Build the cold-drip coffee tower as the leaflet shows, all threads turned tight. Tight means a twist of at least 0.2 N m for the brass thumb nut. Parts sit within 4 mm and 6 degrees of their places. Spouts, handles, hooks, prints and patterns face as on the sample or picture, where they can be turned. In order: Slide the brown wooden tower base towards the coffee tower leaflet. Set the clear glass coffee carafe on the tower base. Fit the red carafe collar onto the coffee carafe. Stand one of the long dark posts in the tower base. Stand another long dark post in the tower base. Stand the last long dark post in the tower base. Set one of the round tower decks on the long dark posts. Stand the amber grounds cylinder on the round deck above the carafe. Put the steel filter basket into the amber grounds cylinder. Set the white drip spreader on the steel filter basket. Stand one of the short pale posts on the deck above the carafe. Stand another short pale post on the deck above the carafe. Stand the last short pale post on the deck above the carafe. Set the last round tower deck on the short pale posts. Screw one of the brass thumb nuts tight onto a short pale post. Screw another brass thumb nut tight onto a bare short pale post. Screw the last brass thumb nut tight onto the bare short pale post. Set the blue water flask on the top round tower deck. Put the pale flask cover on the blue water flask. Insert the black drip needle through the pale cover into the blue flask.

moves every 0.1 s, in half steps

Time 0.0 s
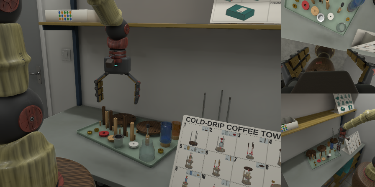C516 R482572460500600499598500483132e447440383

R501498497
R501496497
Re500506500
R499494498e498512497
Re495520493
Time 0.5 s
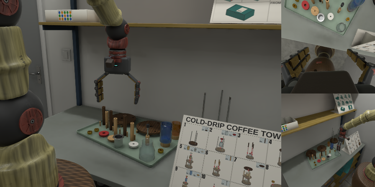C516 R482572460500600499598500483132e447441382

Re496524491
Re495528489
Re494532487
Re494534487
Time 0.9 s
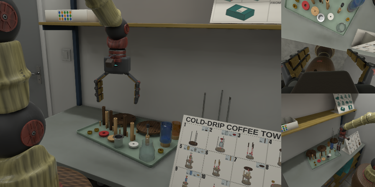C516 R482572460500600499598500483132e445446379

Re494534487
R501496497e495534489
Re495534489
Re496534491
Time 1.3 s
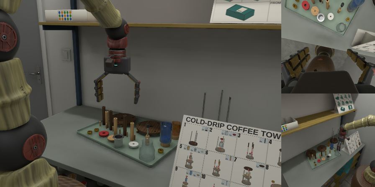C516 R482572460500600499598500483132e443453375

Re496534491
Re497534492
R501498497e497532492
Re498526497
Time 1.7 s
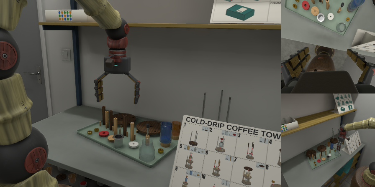C516 R482572460500600499598500482132e442460372

Re500518500
hold
hold
hold
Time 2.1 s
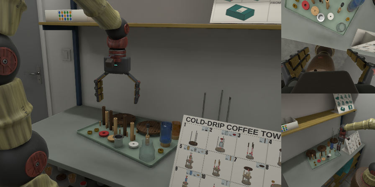C516 R482572460500600499598500482132e442462371

B501496500
B502484500
B505468500
B507455500
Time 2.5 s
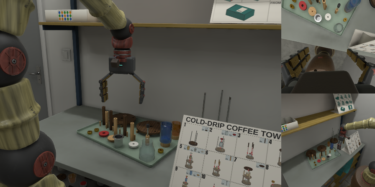C516 R490572460501600499598499483132e448462371

B508448500
B508449500
B507457500
B504471500
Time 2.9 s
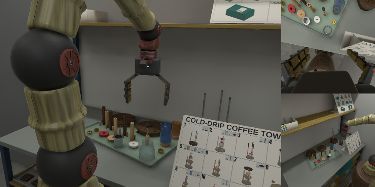C516 R512572459500600499598500482132e469462371

B501487500
hold
hold
hold
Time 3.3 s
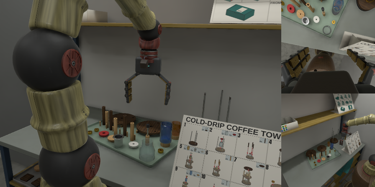C516 R511572459500600499598499483132e472462370

hold
hold
hold
hold
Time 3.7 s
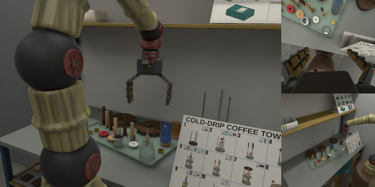C516 R512572459500600499598500482132e472462370

hold
R499498498
R501498497500500500460
R506496501500500500460
R511494509500500500460
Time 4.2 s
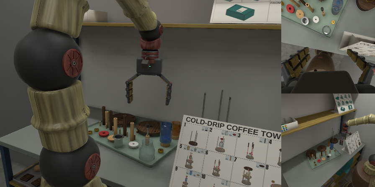C516 R512572459500600499598500482132e472462371

R525502526502504499500
R541516545504510499500
R553528563507518500460
R557536572511526498460
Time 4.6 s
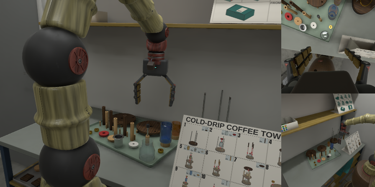C516 R520575468500600501597500476116e477464380

R556538575513534494460
R554538575514536493460
R550534577514536493460
R547534579514536493462
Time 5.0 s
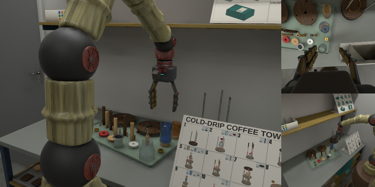C516 R531584484505600508588500453079e484469393

R545534583513536491500
R543534584513536491500
R542532585512538489500
R542530585514538488500
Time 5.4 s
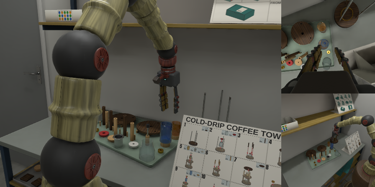C516 R540592502514598513573499431051e490476407

R543528584514536488500
R547526582511536488500
R554522582508536487500
R560522577508536487500
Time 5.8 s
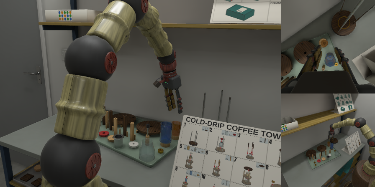C516 R550598520525596514552499415051e495486422

R571518568510536486500
R580512557509538484500
R590506543507538485500
R595504529504536485500
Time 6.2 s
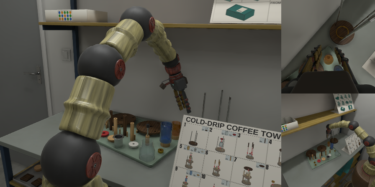C516 R566602533537592510528499404051e501499435

R602500518504536485500
R602500508504536485500
R602498500504534485500
R598498494503530486500
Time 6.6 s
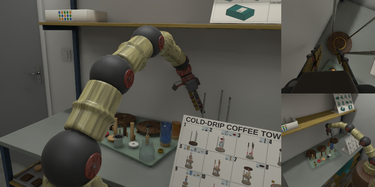C516 R587604536546589501503500400051e510512443

R586498492501522487500
R571500490500514493500
R548502492
R527502494501502497500
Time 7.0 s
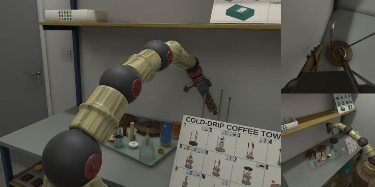C516 R603605535550586495491499400051e517523447

R511502495
hold
hold
hold
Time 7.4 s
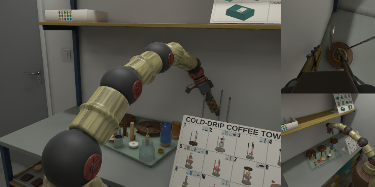C516 R605606534551586495491500400051e518524447

hold
hold
R494494495
R494492495
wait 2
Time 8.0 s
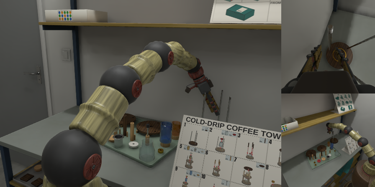C516 R604605534551586495491500400051e517523446

hold
hold
hold
hold
R499510491500500500482
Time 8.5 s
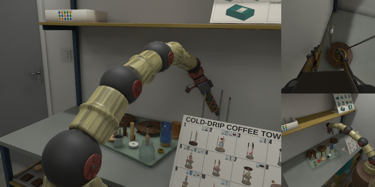C516 R604606534551586495491500400051e517523446

R503526486
R509548484
R516558489
R518564490
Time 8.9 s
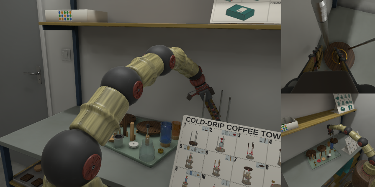C516 R607617531551586495491499400038e519526447

R518560495
R517554496
R517548496
R512534497
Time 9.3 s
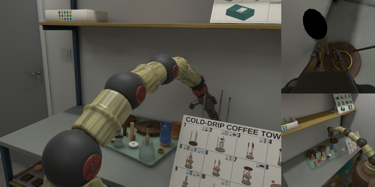C516 R611629531551586495491499400033e523535448

R505520497
R501506497
hold
hold
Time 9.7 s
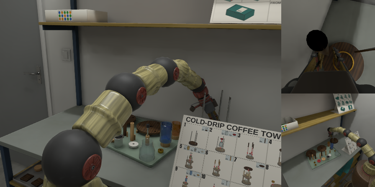C516 R612631531551586495491500400033e523537448

hold
R496496498502500499468
hold
hold
hold
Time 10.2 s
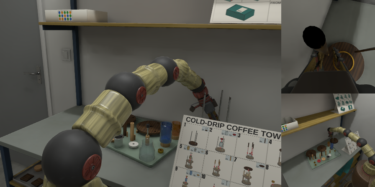C516 R612631531551586496491500400032e523536448

R498496497
hold
hold
hold
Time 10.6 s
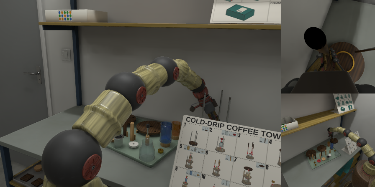C516 R612631531551586496491501400008e523536448

hold
hold
R497494495497500499500
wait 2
R493494493
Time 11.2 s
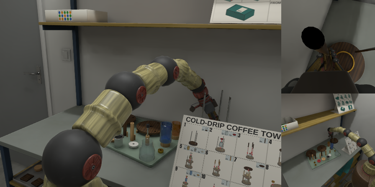C516 R612631531551586496491501400007e523536448

R488494486497504499500
R478494479497508499500
R469496468497510499500
R462496458497512502500
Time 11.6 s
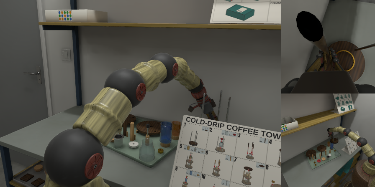C516 R609631529552585494486501401008e522533447

R461496449497514502500
R464496447497516502500
R469496448497516502500
R470498445495516503500
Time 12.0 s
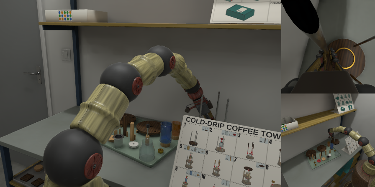C516 R604630522551585489476502403008e519526445

R471498447495516503500
R471500447495516503500
R475500449497514502500
R481498458497510502500
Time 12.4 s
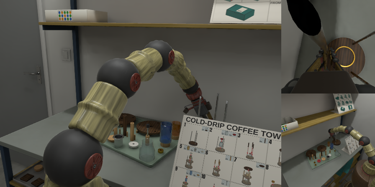C516 R600630515549586485468502405008e517522443

R483500465497508502500
R489498476
R491498484496502501500
hold
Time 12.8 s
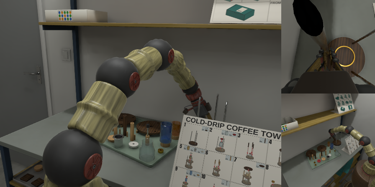C516 R599631513549586483466501406008e517521442

hold
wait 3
R491498487
R486498480
R476498473
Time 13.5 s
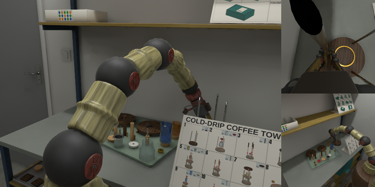C516 R598631512549586483466501406008e517520442

R471498464
R466498458
R464498452497502502500
R466498451
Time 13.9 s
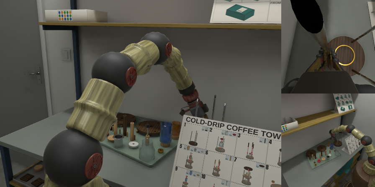C516 R593631507549586484466502406008e514515439

R472498456
R474500455
R475498456
R479500459
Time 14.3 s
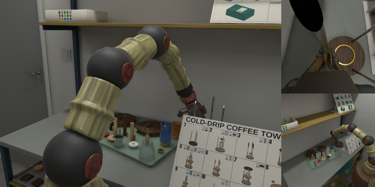C516 R589631500549586483466501406008e512510435

R484498470
hold
hold
hold
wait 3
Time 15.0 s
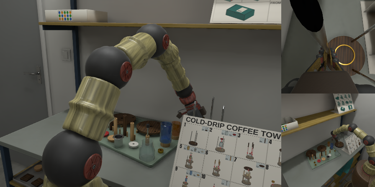C516 R589631499549586483465501406008e511509434

hold
R493496486
R489496481
R485496474
R479496469
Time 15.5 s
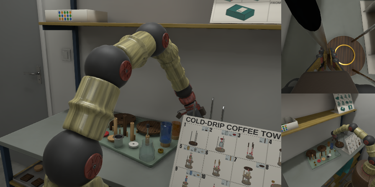C516 R588631497549586483466501406008e511508433

R479496466
R481498469
hold
R490498482
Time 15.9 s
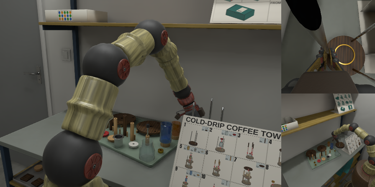C516 R586631494549586483466501406008e509506432

hold
hold
R496496491498502501522
hold
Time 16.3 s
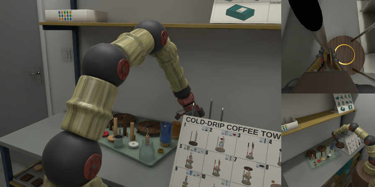C516 R586631494548586483465501406008e510506432

hold
hold
R498498497
hold
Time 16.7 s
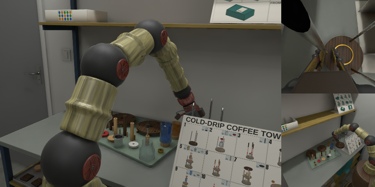C516 R585631493548586482465500406030e510506432

hold
hold
hold
hold
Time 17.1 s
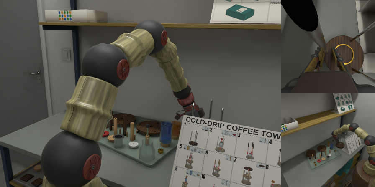C516 R585631493548586482465500406030e510507432

hold
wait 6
R493482500500500500537
R487464502
R479440505
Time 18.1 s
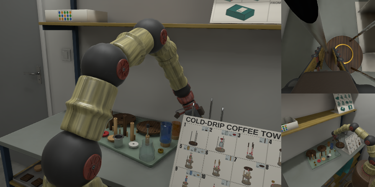C516 R584628494548586482465500406030e509505431

R475430505
R477432506
R479444505500500500500
R470450509499496503500
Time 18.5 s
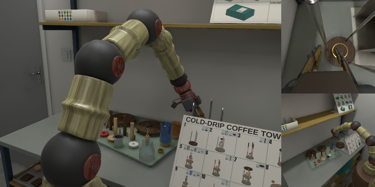C516 R580615495548586482465500406053e504498428

R452450511502492506500
R424454509505484514500
R401460500506478520500
R386466489505472525500
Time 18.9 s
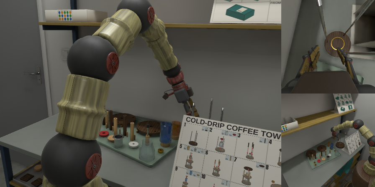C516 R566607497542590489475500403067e497489421

R382474479505470528500
R385482467503470529500
R389486455502472530500
R393496447502472530500
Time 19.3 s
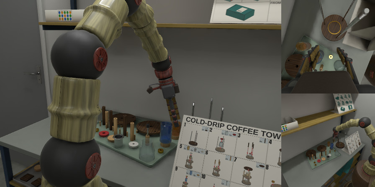C516 R542602491525597499496500400067e489479409

R396508443499472530500
R399520445496472529500
R407526450495474528500
R425528457498482521500
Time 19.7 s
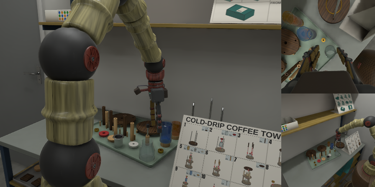C516 R522606480507600501516500401067e484474400

R443528466497488514500
R464522479
R481518486
R493508493
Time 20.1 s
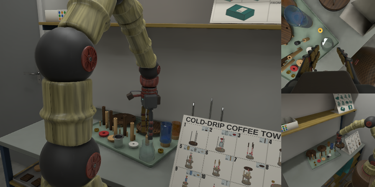C516 R513611475501600500521500402067e483474399

hold
hold
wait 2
R502498499
R504498499
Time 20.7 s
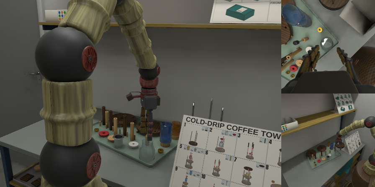C516 R513611475501600500521500402067e483474399

hold
hold
hold
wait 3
R499510503
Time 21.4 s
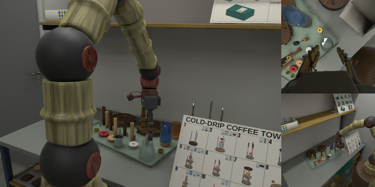C516 R513611475500600500521500402067e483474399

R500524507
R500538507
R501540504
R499534498501500502500
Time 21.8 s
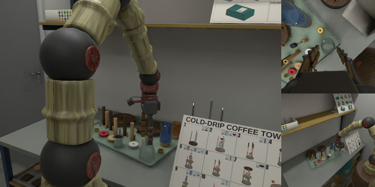C516 R513619477500600499521499402067e485477404

R499522496
hold
R501500497
hold
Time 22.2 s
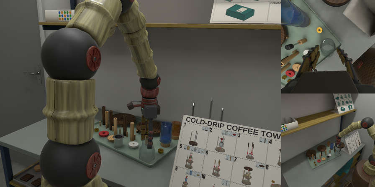C516 R513622476500600500521500402067e485479405

hold
R500498500500500500474
hold
R501496497
